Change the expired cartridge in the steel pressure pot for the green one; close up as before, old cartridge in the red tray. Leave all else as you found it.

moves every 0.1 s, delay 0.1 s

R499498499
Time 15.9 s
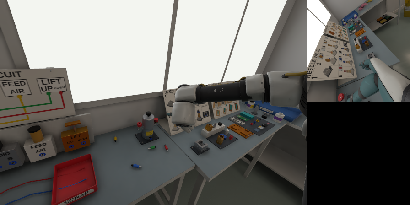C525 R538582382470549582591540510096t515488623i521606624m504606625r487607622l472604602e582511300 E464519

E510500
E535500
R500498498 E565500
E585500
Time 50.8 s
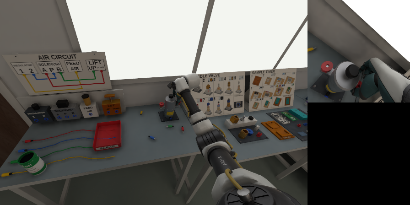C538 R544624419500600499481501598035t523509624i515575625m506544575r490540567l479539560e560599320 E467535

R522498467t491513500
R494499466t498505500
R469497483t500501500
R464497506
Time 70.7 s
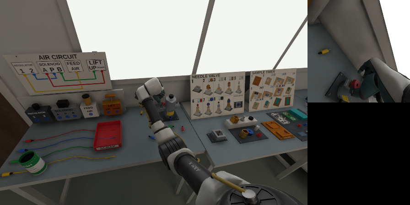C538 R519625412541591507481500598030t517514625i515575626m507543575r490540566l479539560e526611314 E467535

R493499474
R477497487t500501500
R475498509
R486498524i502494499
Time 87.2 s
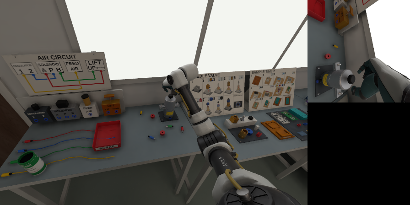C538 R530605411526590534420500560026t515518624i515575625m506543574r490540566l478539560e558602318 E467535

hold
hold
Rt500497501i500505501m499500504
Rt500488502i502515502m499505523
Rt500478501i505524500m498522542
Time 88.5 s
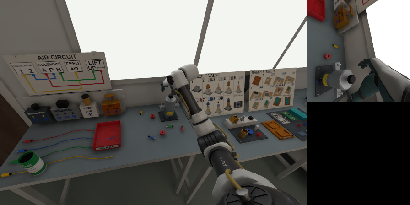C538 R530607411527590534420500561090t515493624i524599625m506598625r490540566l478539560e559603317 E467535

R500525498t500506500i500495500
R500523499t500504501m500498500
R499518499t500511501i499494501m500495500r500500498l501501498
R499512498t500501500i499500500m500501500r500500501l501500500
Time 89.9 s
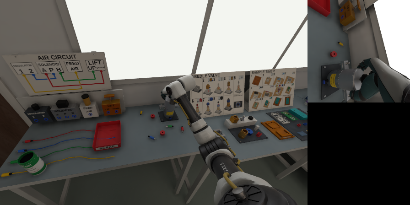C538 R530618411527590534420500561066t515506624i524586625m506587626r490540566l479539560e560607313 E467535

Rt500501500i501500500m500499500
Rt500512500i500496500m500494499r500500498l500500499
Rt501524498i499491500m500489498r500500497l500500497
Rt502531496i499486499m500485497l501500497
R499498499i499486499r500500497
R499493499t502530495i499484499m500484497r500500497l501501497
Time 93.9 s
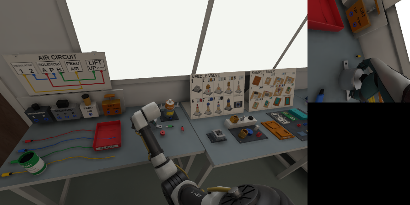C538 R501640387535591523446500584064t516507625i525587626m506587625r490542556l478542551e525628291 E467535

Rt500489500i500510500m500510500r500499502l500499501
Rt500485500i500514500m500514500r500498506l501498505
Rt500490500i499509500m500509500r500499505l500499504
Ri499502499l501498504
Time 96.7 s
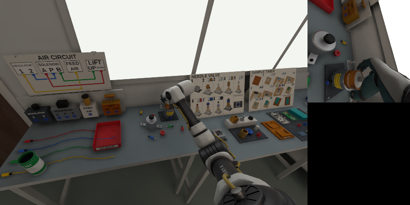C538 R530626411527590535420500560066t515506625i524587626m506587626r490540566l478539559e560610311 E467535

R500498499
Rt500504500i500496500m500495500
hold
Rt500504500m500495500
Rt500504500i500496500m500495500
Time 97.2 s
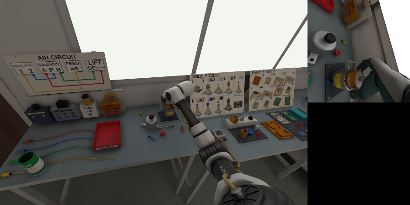C538 R530626411527590535420500560059t515509625i524583626m506583626r490540566l478539559e560610311 E467535

Rt500504500i500496500m500495500
Ri500496500m500495500
Rt500504500i500495500m500499500
Ri500498499m500497499r500500499
Rt501512498i499495499m500494498r500500497l501500498
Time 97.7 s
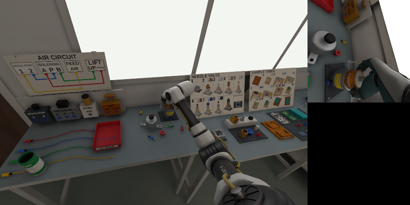C538 R530626411527590535420500560052t515512625i524579626m506579626r490540566l478539559e560610311 E467535

Rt501520497i499491499m500490497
Rt502521496i499490499m500489497r500500497l501501497
Rt501522496i499488498m500487497r500500497
Rr500500497l501500498
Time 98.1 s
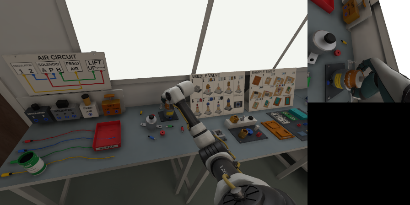C538 R530626411527590535420500560049t515514624i524579625m506579625r490540563l479540557e560610311 E467535

Rr500500497l500500498
Rr500500497l500500498
hold
R499493498i499489499r500501497l500501498
R499483498
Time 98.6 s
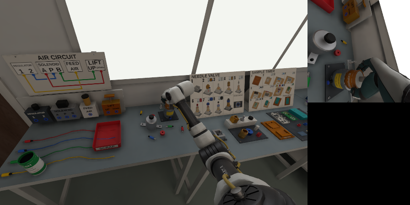C538 R530626411527590534420501560049t515514624i524579625m507578625r490540559l479540553e560610311 E467535

R499472499
R499463499m499488497r500501499l500501498
R499460498
R499458498
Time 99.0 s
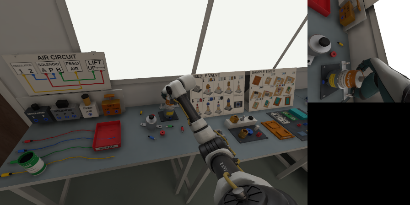C538 R530614411527590535420500560049t516514624i524579625m506578625r490542557l478542551e560605314 E467535

R494458496500498500500r499501499
R485456492500493500500
R471462485500489500500
R458474480500486500500
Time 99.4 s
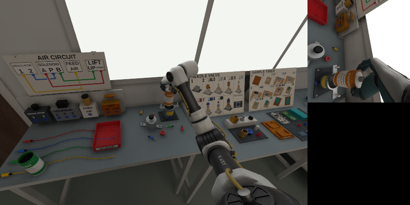C538 R524598408524590537415500553049t516514624i524579625m506578625r490542556l478542551e554600320 E467535

R449487477500484500500
R447495476500483500500
R447501475500482501500
R448506475500481501500
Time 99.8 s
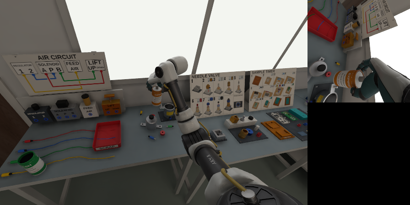C538 R502596399514590542405500531049t516514624i524579625m506578625r490542556l478542551e540604320 E467535

R449508476500480500500
R448510476500479500500
R449511477500480500500
R449513477500480500500
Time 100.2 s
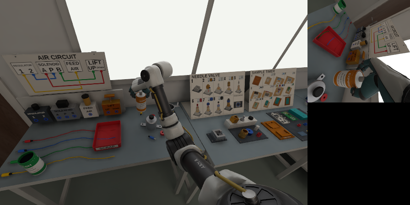C538 R480601390501590544400500502049t516514624i524579625m506578625r490542556l478542551e525608316 E467535

R450515477500481500500t499522496r500501500
R450516477500482501500
R452518478500483501500
R452519478500485500500
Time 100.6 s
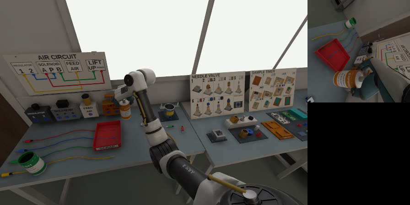C538 R460609382490590543403500476049t515514624i524579625m506578625r490543556l478542551e510609310 E467535

R457519480500487500500
R465518483500490500500
R479513489500494500500
R490506494
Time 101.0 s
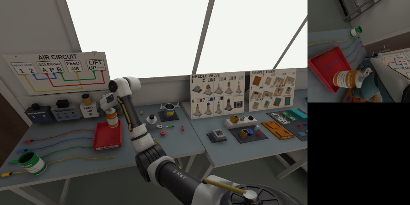C538 R445617376484590540408501462049t515514624i524579625m506578625r490543556l478542551e501609305 E467535

hold
hold
hold
hold
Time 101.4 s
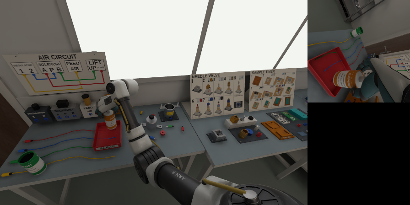C538 R444618376483590540408500461049t515514624i524579625m506578625r490543556l478542551e500609304 E467535

hold
hold
R499501500499500500500
R499507501498500499500
R499514500
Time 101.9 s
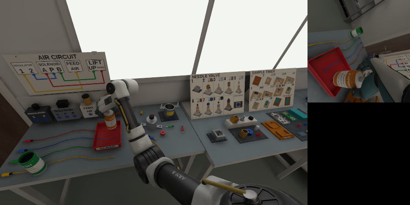C538 R444619376484591539408500461049t515514624i524579625m506578625r490543556l478542551e500609305 E467535

R499517499
R500516498
R500512498
R500507498
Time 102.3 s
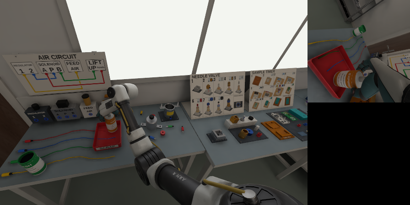C538 R444627376484591538408500461049t515514624i524579625m506578625r490543556l478542551e501611303 E467535

R500504498
R500501498
R500500498t500517498i499491499m500491498
Rt500506500i500497500m500497500
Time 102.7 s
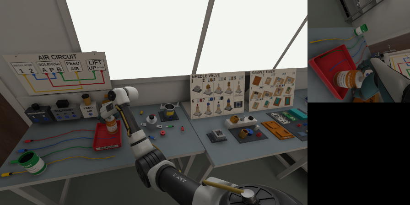C538 R444629376484591539408500461049t514514624i524579625m506578625r490543556l478542551e502612303 E467535

Rt500499500i500501500m500501500
Rt501497500i500504500m500503500
Rt501496500i500506500m500505500
Rt501496500i500506500m500507500r500498503l500498504
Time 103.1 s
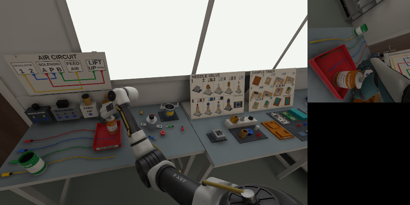C538 R444629376484591539408500461055t514511624i524581626m506580625r490543556l478542551e502612303 E467535

Rm500505500r500499503l500499503
Rt500499500i500501500m500502500r500498507l501498506
R499497499r500500504
R500490499r500500504l500500503
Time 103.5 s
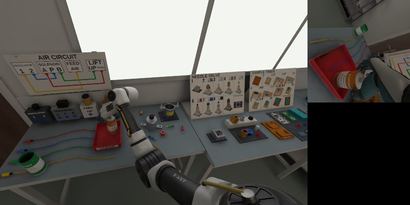C538 R444629376484591538408500461063t515508625i524585626m506586625r490541561l478540556e502612303 E467535

R500482498501500501500t500505500i500496500m500495500r500499504l500500503
R500478497
R500479497501500500500i500496500m500495500
R499486498t500501500i500499500m500499500
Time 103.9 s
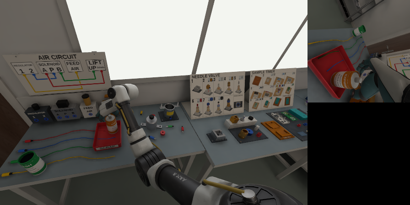C538 R444623376483590539408500461055t515512625i524582626m506581626r490540566l478539559e501611304 E467535

R499494499t501508499i500496499m500496499r500500499l501500499
Rt500503500i500498500m500498500l501500500
Rt501510499i500494500m500494499r500500497l501500498
Rt500507500i500491500m500491500r500500501l500500501
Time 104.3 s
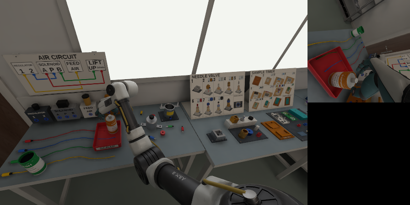C538 R444621376484590540408500461047t515517624i524579625m506578625r490540565l479539559e500610304 E467535

Rt500504500i500498500m500498500r500500501l500500501
Rt500510498i499495499m500495499r500501499l500500499
Rt500502500i500495500m500496500r500501500l500500501
Rt500502500i500496500m500496500
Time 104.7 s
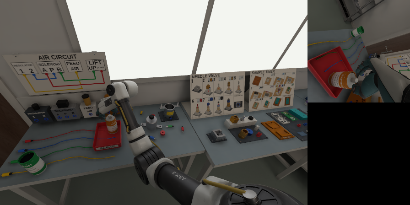C538 R444621376484590540408500461031t515526623i523572625m506572625r490540565l479539558e500610304 E467535

Rt499499501i501497500m500497501r500500501l500500501
Rt500504500i500498500m500498500
R500498498t501513497i499494499m500494498r500500497l501500497
Rt500502500i500499500m500498500r500499500l501500500
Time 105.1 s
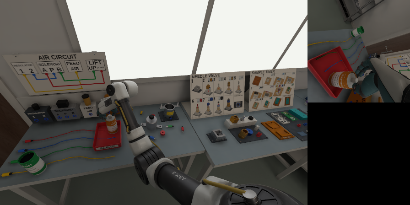C538 R444621376484590540408500461025t515528624i524568625m506567625r490541566l478539559e500610304 E467535

Rt500496501m500501501
Rr500500502
hold
hold
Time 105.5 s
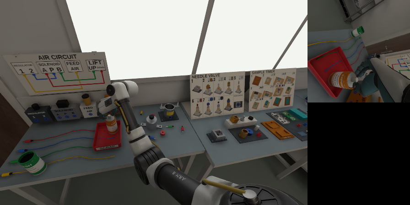C538 R444621376484590540408500461025t515526624i524567625m506567625r490540566l479539559e500610304 E467535

R500502499t500503499m500498499
R500505499t500508499i500498500m500496499r500500498l500500498
R500504499t500505500i500496500m500495500r500499500l500499500
Rr500500501
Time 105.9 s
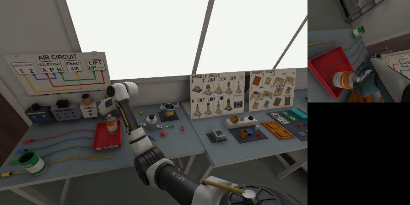C538 R444622376484590540408500461018t515532624i524565625m506564625r490540565l479539559e501611304 E467535

Rt500502501i500496501m500496501r500500501l500500501
Rt500503500i500496500m500495500
Rt500504500i500495500m500495500
Rt500499500i500494500m500494500
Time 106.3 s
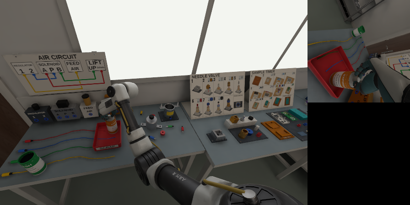C538 R444622376484590540408500461012t515533625i524560625m506559626r490540566l479539560e501611304 E467535

R499499499i500495500m500499500
Ri500494500m500500499
Ri500494500
Rt500503499i500499499m500497499
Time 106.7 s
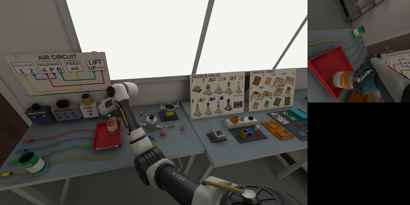C538 R444623376484590540408500461011t515530625i524555626m506558625r490540566l479539560e501611304 E467535

Rt500509498i499498499m500495499r500500499l500500499
Rt501513497i498497498m500494498r500500497l501500497
Rt501510497m500496498
Rt501509498i499496498m500495498r500500497
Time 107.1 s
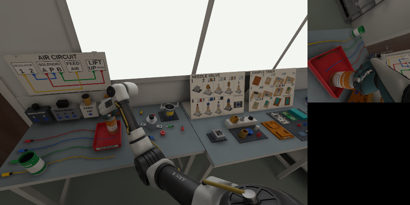C538 R444623376484590540408500461008t515532624i523555626m506557626r490540564l479539557e501611304 E467535

Rr500500497l501500497
hold
Rr500500497
Rr500500497l500500498
hold
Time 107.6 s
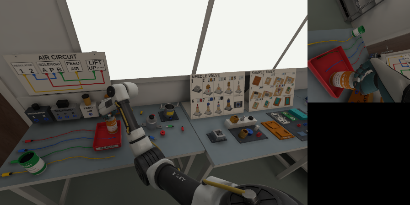C538 R444623376484590540408500461008t515532625i524555625m506557626r490540560l479539554e501611304 E467535

R500494499
R500487499i499497499r500501498l500501499
R504481500501502500500
R511479501501506500500
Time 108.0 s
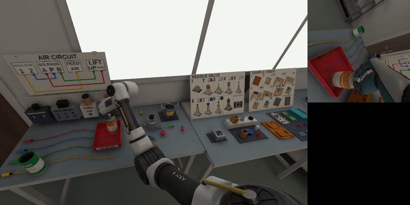C538 R444620376484590540408500462009t515532625i524555625m506557626r491540558l479540553e500610305 E467535

R518481502500510500500r499502499l500501499
R523486503500512500500
R519492503500510500500
R510496501
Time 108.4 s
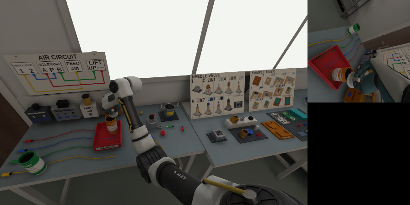C538 R452613378489590542403500475009t515532625i524555625m506557626r490542557l478541552e504611305 E467535

hold
hold
hold
hold
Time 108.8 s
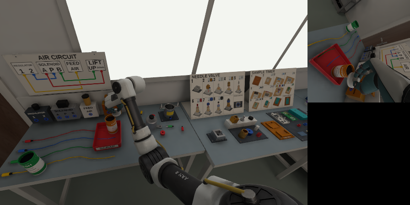C538 R453613378490590542403500477009t515532625i524555625m506557626r490542557l478541551e504612305 E467535

B500500503
B500500511
B500500524
B500500536
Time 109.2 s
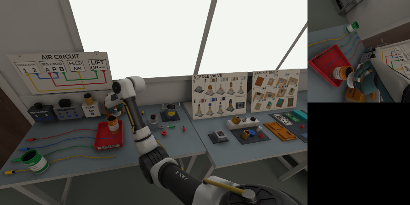C538 R453613378490590542403500477009t515532625i524555625m506557626r490542557l478541551e504612305 E467535

B499499547
B499499556
B500500565
B500500570
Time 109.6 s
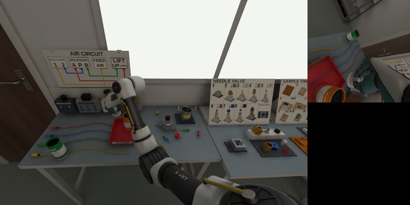C538 R453613378490590542403500477009t515532625i524555625m506557626r490542557l478541551e504612305 E467535

Rm499494497l500501500 B499499575
B499499576
B500499575
B500500573
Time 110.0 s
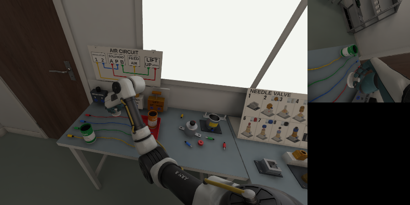C538 R453613378490590542403500477008t516532625i523555625m506557625r490542557l478542551e504612305 E467535

B499500570
B499500562
B500499554
B500499544
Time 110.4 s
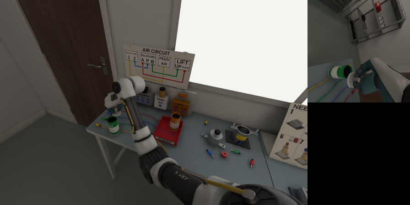C538 R453613378490590542403500477008t516532625i523555625m506557625r490542557l478542551e504612305 E467535

B500500532
B500500520
B500500509
hold
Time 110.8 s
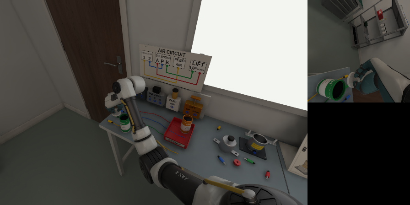C538 R453613378490590542403500477008t516532625i523555625m506557625r490542557l478542551e504612305 E467535

hold
R512500502500506500500t499508497i500497499 B500500500
R523503505500512500500
R524508505500513500500
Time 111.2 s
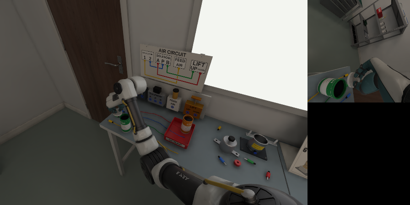C538 R458614379494590543401500485008t515532624i524555625m506557625r490542557l478542551e508614305 E467535

R517510503500510500500
R509506501
hold
R500498499
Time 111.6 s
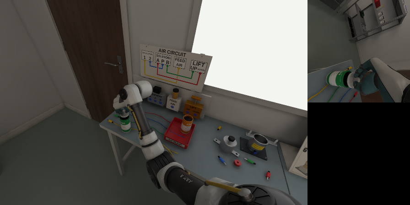C538 R463617380498590543400500494008t515532624i524555625m506557625r490542557l478542551e511616303 E467535

hold
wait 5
R498498497498501500500
R498498496496501500500
R498498497496500499500
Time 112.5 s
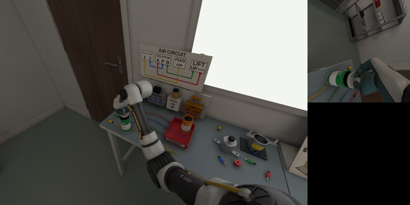C538 R463617380498591541400500495008t515532624i524555625m506557625r490542557l478542551e511616304 E467535

R500499498
R500503498500500500500
R500506498
R500507499
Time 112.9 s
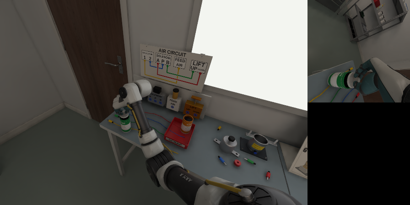C538 R463619380498592539400501495008t515532624i524555625m506557625r490542557l478542551e511616304 E467535

R499507499
R500507499
R500507498
R500504498
